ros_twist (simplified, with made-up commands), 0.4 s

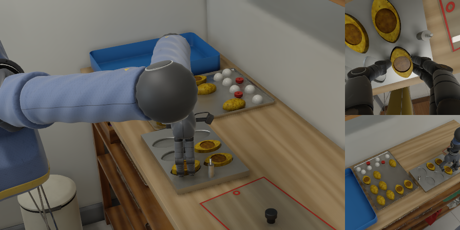R 508 -379 43, 1 0 -100, -51 -86 0, 51, tips 0 -39 176, 15 32 178, -15 37 178. Base. Camera -161 -1623 958, 40 79 -47, 87 -48 -6

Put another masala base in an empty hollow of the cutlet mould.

twist: {linear: {x: 0.000, y: -0.001, z: -0.001}, angular: {x: 0.00, y: 0.00, z: 0.00}}
gripper: {position: 0.060}
thumb: {thumb_x: 0.000, thumb_y: -0.012, thumb_z: 0.001}
index: {index_x: 0.000, index_y: 0.017, index_z: 0.000}
middle: {middle_x: 0.000, middle_y: 0.017, middle_z: 0.000}
cmd_vel: {linear: {x: 0.000, y: 0.000}, angular: {z: 0.000}}
